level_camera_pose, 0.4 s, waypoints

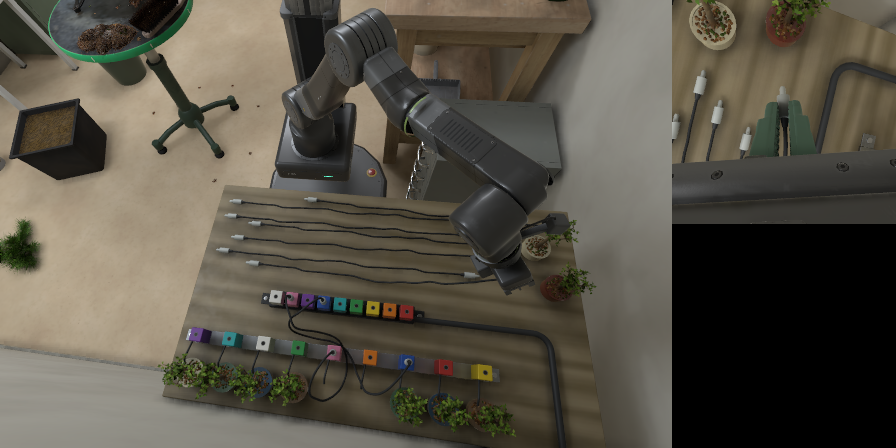R 286 632 169, 48 87 -12, 19 -23 -95, 8. Base. Camera 740, -6 91 41, 100 7 0
R571658292548587488519477405008 B500500500

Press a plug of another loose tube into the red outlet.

R561652291523594476554467422000
